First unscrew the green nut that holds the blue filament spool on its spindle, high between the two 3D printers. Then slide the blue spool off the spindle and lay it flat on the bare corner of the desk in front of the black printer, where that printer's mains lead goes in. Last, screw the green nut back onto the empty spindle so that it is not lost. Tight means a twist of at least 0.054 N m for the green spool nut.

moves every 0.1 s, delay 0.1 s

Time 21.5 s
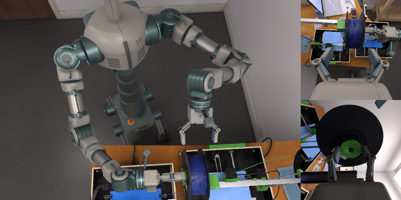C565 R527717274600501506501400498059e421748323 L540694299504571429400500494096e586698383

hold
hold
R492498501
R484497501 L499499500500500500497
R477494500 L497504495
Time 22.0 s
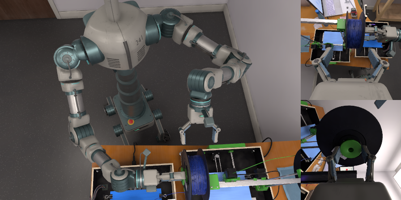C565 R525717274600501506501400498059e420749323 L540694299504571429400500494096e587698383

R472490498 L494509489500500500491
R466484497e484498498 L493514484
R462479497 L494516482500500500495
R459476496 L495514484
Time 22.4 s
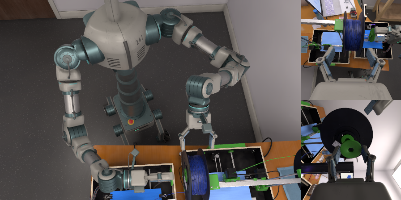C565 R514713273600501506501400498059e412749323 L539698294504571430400500494087e585700381

R458475496 L497511487499500500495
R457475497 L499511490
R458476497 L500509492
R463478497 L500504496
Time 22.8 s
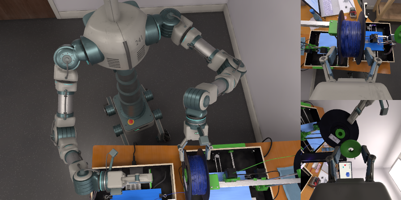C565 R495703271600501506501400498059e400745321 L537705288504571430400500494078e582703378

R469481498
R477485499
R485490500 L501498502
R493494501
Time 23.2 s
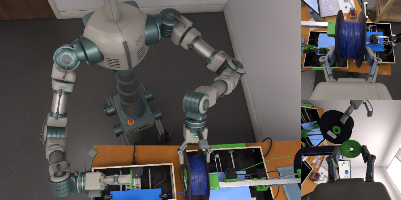C565 R482696269600501506501400498059e392742320 L537706286504571429400500494078e582704378

hold
hold
L501498502500500500460
L501498502500500500460
